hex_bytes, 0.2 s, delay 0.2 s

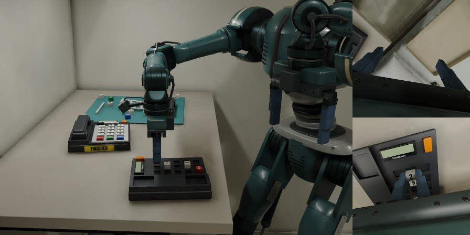R -47 435 981, 0 100 0, -6 0 100, 19. L 234 259 726, 0 100 0, 53 0 -85, 110. Base. Camera 497, 0 32 95, 100 -1 0

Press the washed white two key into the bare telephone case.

7FD808871800800800FFF800800800800800800000800800800
